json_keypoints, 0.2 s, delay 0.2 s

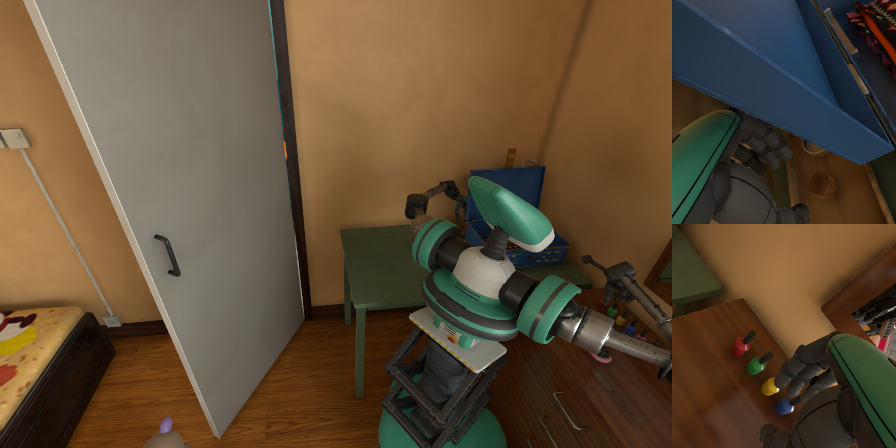R 489 -267 165, 6 -1 -100, 99 -13 6, 35, tips 15 21 124, 21 71 125, 4 72 125, -13 72 121, -28 74 110. L 676 479 96, 6 -3 -100, -93 35 -7, 42, tips 15 -18 124, 21 -76 125, 4 -76 125, -12 -76 122, -28 -78 109. Base. Camera -808 -403 1080, 49 68 -54, 80 -60 -3
{"right": {"points": [481.5, -265.8, 284.6, 461.8, -263.5, 163.1, 516.5, -270.5, 166.7], "thumb": [15.1, 21.4, 124.1], "index": [21.2, 71.4, 125.2], "middle": [4.0, 72.0, 125.1], "ring": [-12.7, 72.1, 121.3], "little": [-27.7, 74.1, 109.5]}, "left": {"points": [668.2, 481.7, 215.9, 646.7, 489.5, 94.1, 704.9, 467.7, 98.3], "thumb": [14.9, -18.3, 124.4], "index": [21.3, -75.6, 125.5], "middle": [4.3, -75.6, 125.2], "ring": [-12.5, -75.8, 121.5], "little": [-27.7, -77.6, 108.8]}, "base": [0.0, 0.0, 0.000]}

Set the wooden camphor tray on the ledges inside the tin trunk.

{"right": {"points": [481.4, -265.9, 284.8, 461.5, -263.6, 163.2, 516.6, -270.7, 166.8], "thumb": [15.1, 21.0, 124.5], "middle": [4.1, 71.3, 125.0], "ring": [-13.0, 72.2, 121.3]}, "left": {"points": [668.7, 469.4, 180.6, 647.9, 479.1, 58.8, 704.4, 453.4, 63.0], "thumb": [14.8, -18.0, 124.5], "index": [21.2, -76.2, 125.0], "middle": [4.4, -75.1, 125.2], "ring": [-12.2, -76.1, 121.6], "little": [-28.1, -77.8, 109.1]}, "base": [0.1, 0.0, 0.000]}
